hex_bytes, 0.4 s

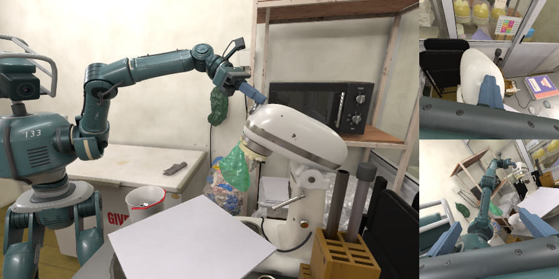R -675 24 457, 88 7 47, 41 39 -83, 110. L 130 60 545, 72 51 -48, -56 1 -83, 0. Camera 523, 0 29 96, 100 1 0

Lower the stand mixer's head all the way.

8007FF80080080080000067688179C7ED8417F0FFF
